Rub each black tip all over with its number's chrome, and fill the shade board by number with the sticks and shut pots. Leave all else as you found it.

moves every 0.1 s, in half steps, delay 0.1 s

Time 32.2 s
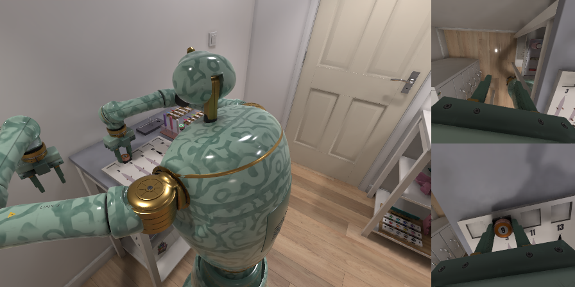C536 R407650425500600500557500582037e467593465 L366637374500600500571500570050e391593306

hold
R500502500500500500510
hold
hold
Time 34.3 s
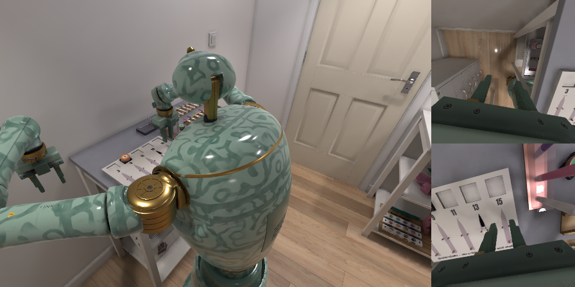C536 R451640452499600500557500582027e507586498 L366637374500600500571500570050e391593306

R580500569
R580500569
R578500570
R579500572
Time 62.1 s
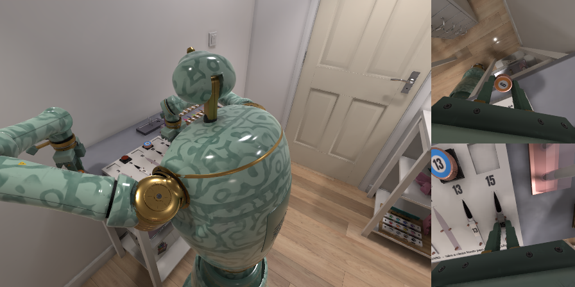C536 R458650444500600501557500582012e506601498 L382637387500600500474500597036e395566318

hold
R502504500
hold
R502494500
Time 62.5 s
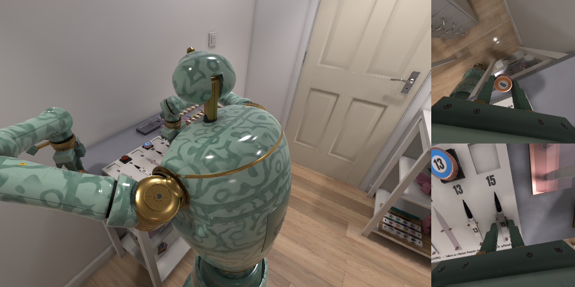C536 R458650444499600501557500582024e505601498 L382637387500600500474500597036e395566318

R502476500
R502452500
R502430498e500454500
R500418500
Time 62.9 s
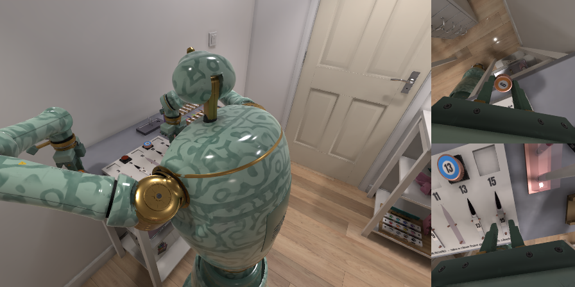C536 R458643444499600501557500582024e505597498 L382637388500600500474500597036e395566318

R500410500500498498500
R501420508498486498504
R500438520498464500500
R500466536500446500500e517508508
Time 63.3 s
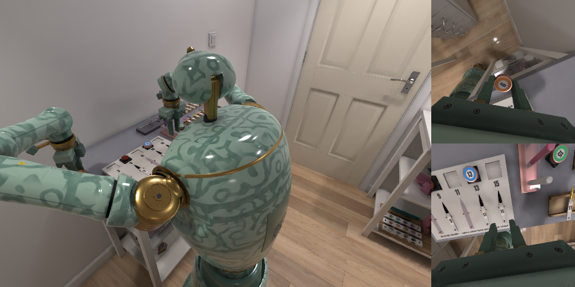C536 R458626445500600500550500586028e506584497 L381637387500600500474500597036e395566318

R501488546500432500500e517528510
R500500548500424500500
R500502550500422500500e523524511
R502500550502422502500e527508509
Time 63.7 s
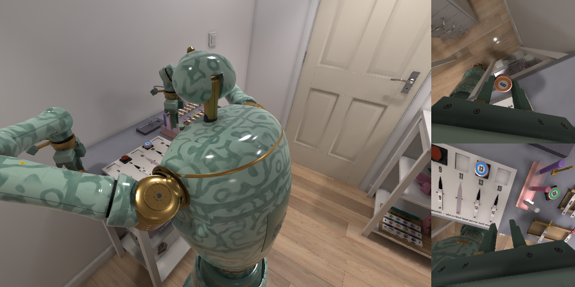C536 R458623455500600499501501600028e510588500 L381637388500600500474500597036e395566318

R500500550502422502500e529502509
R500502550500424500500e527502507
R500502550500422500500e527502507
R501500546500428502500e523504505
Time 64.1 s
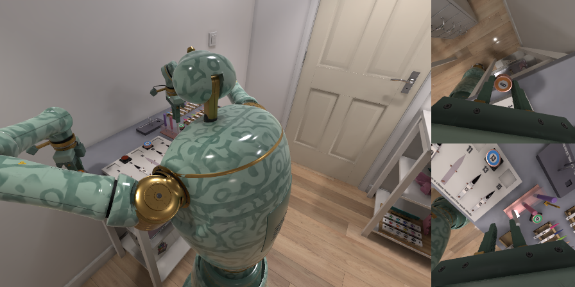C536 R458623466500600499446501584028e517589501 L382637387500600500474500597036e395566318

R500500538502440502500e517502504
R501500526502458500500e512496503
hold
R500498500500496500500
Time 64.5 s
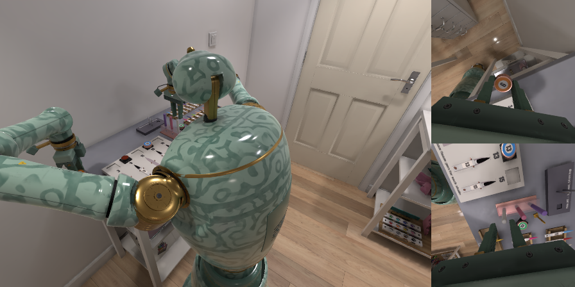C536 R458624474500600500418500557028e520590502 L381637388500600500474500597036e395566318

hold
hold
R498528500500500502497
R496560500500500502497
R498576500
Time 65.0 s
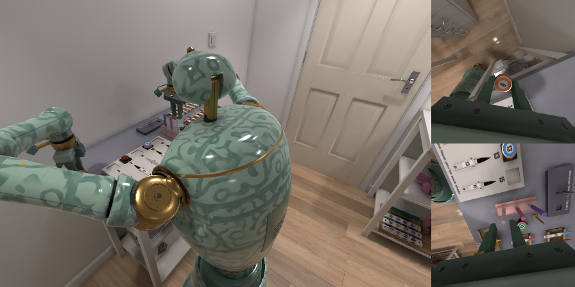C536 R457626473500600500418500557026e521591503 L382637387500600500474500597036e395566318

R500572500
R500556500
R500534498
R502516498
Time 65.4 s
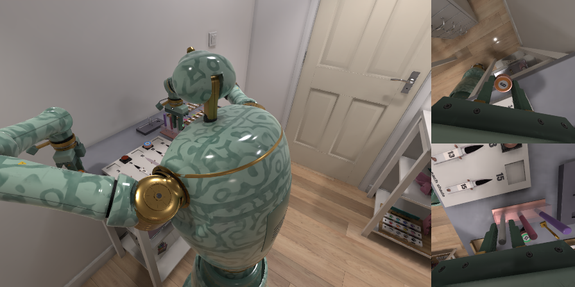C536 R457641474500600500418500557025e522601503 L382637388500600500474500597036e395566318

hold
hold
R500498500500500500475
hold
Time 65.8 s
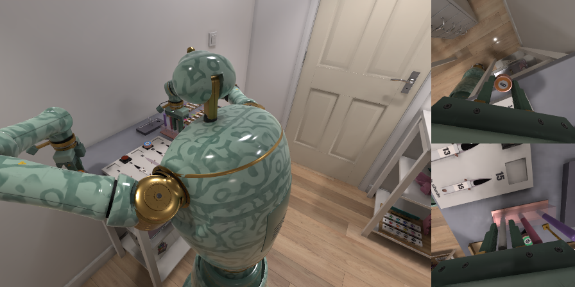C536 R457643474499600500418500557025e522603503 L381637388500600500474500597036e395566318

hold
hold
hold
hold
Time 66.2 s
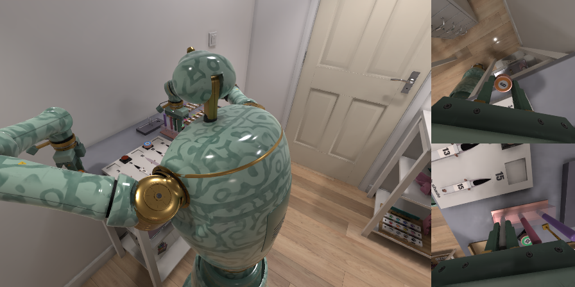C536 R457643474500600500418500557011e522603503 L382637388500600500474500597036e395566318

hold
hold
R502478498
R502454498
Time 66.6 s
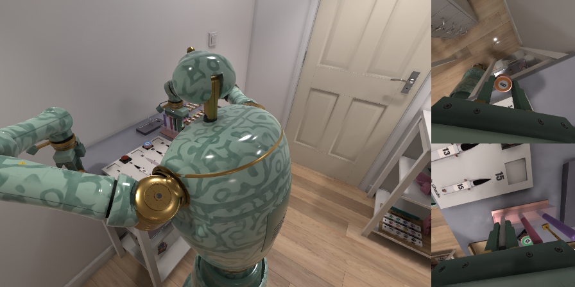C536 R457642474500600500418500557011e522603503 L381637388500600500474500597036e395566318

R500440500
R498440496e488462497
R477462474e461476490
R452486451e434488483
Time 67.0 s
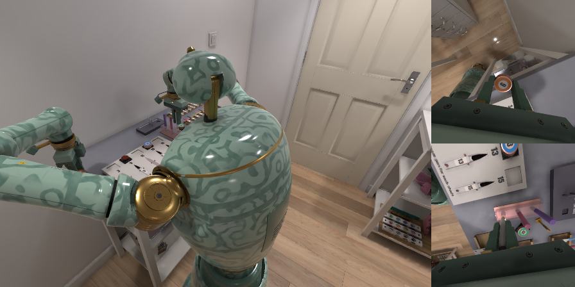C536 R456631473499600500418499557011e520595503 L382637388500600500474500597036e395566318

R436498435e419492475
R432498429500500500500e412494466
R429496428
R429498428
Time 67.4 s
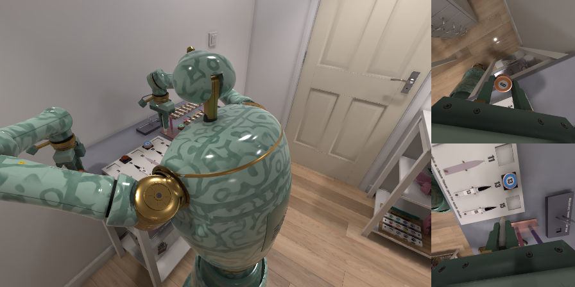C536 R442630459501600500418500557011e504593497 L381637388500600500474500597036e395566318

R427500426
R429498426
R429498426e422500436
R429498428e428504432
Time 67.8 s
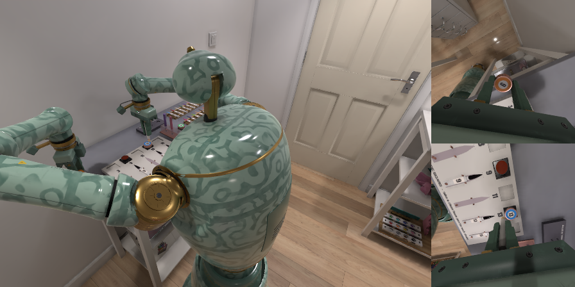C536 R427630443501600500418501557011e486590486 L381637388500600500474500597036e395566318

R427498428e433502425
R430498430
R445508442
R461516460
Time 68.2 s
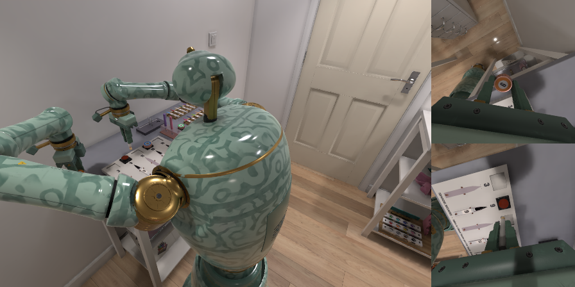C536 R412630428501600500418501557011e471590470 L381637387500600500474500597036e395566318

R480512480
hold
hold
hold
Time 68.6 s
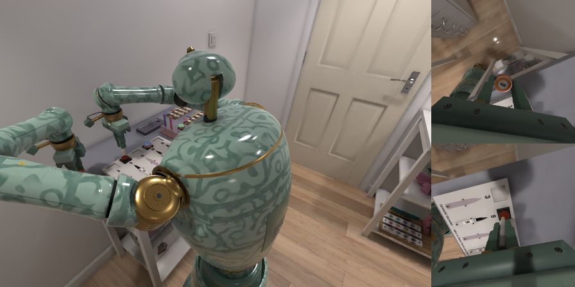C536 R408632424500600500418500557011e467592463 L381637388500600500474500597036e395566318

hold
hold
R496514502
R493526507
R494524505
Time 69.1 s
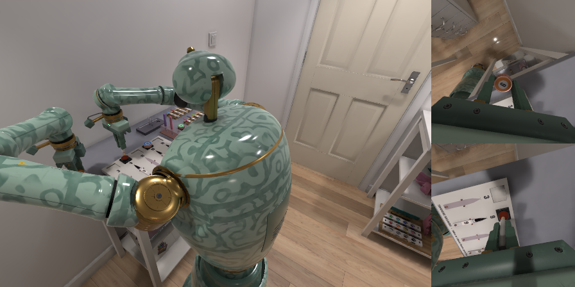C536 R407634424500600500418500557011e467593463 L382637387500600500474500597036e395566318

R498514502
R500506500
R502504500
hold
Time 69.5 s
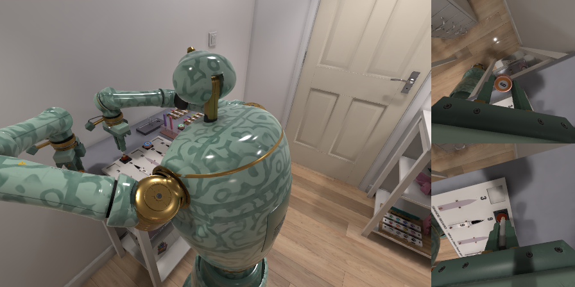C536 R406636425500600500418500557011e466595463 L382637387500600500474500597036e395566318

hold
R508504501
R515504504
R507504507
R493504505
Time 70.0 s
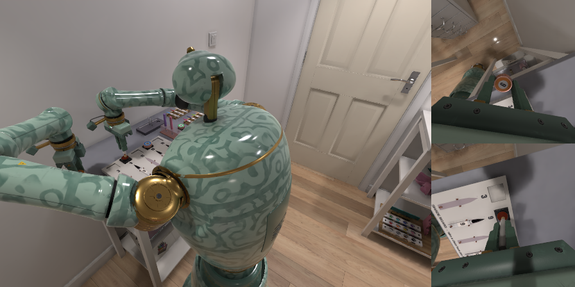C536 R408636425499600500418499557011e467595465 L382637387500600500474500597036e395566318

R486504498
R488504487
R498504484
R508504483
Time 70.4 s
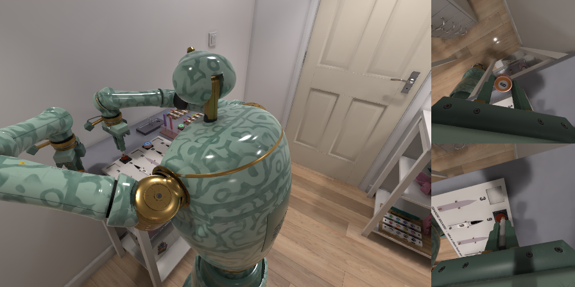C536 R406636425500600500418500557011e466595462 L382637388500600500474500597036e395566318

R515504490
R520504498
R520496498
R519490494
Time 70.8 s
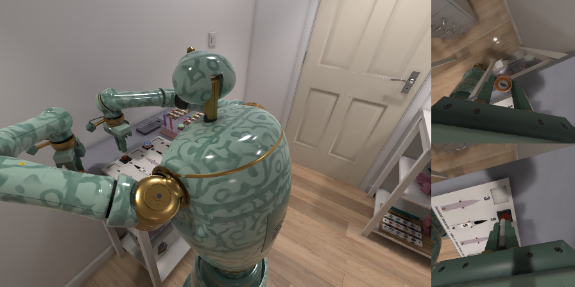C536 R408636423499600500418499557011e467595464 L381637387500600500474500597036e395566318

R528494481
R539508473e507508511
R537520476
R532526480
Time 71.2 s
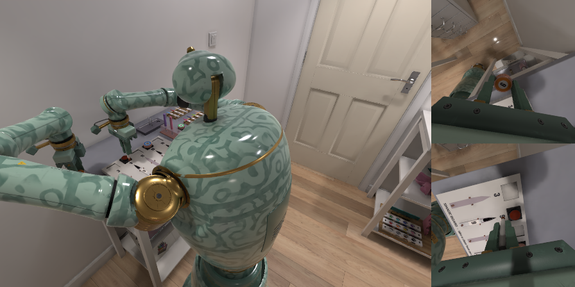C536 R415637419499600500418499557011e468594466 L382637387500600500474500597036e395566318

R532518480
R536504480
R543500473
R541502471
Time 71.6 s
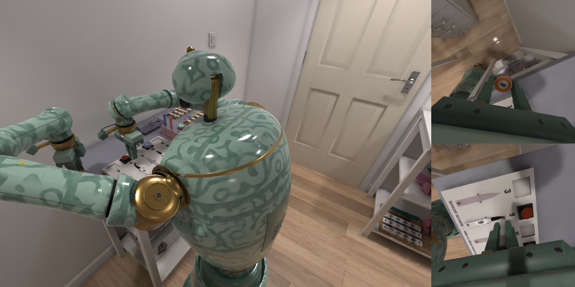C536 R421639416498600501418498557011e470596468 L381637388500600500474500597036e395566318

R522500479
R502502486
R489502495498500498500
R480504504
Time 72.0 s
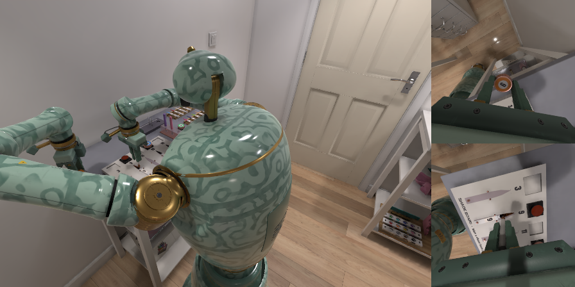C536 R425639413500600501418499557011e470594468 L382637388500600500474500597036e395566318

R462506520
R451506532e498524496
R467506524
R491502507
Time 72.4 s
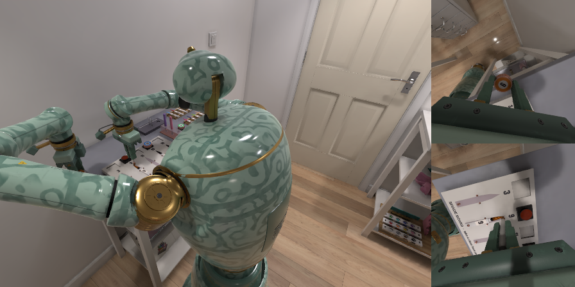C536 R418640417501600500418501557011e469596467 L381637387500600500474500597036e395566318

R515500488
R529500474
R537500470
R537500470
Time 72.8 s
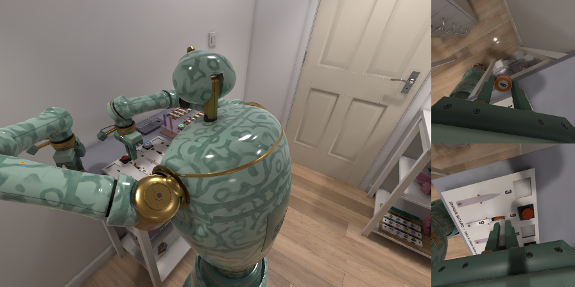C536 R421639415498600502418497557011e469596467 L381637388500600500474500597036e395566318

R528502481
R514502496
R499504506
R483504514
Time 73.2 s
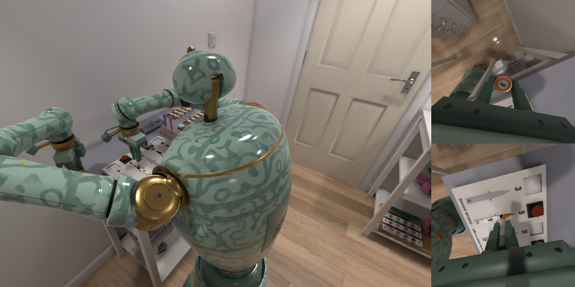C536 R425639413499600500418499557011e470595468 L381637387500600500474500597036e395566318

R464506522
R455506527
R468504516
R488500503
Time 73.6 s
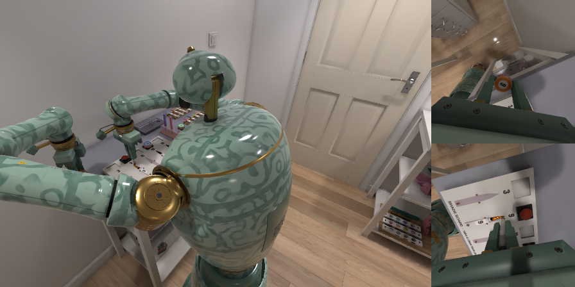C536 R418640417501600500418501557011e469596467 L382637387500600500474500597036e395566318

R513500488
R530500478e503502506
R539498473e503502506
R537500474
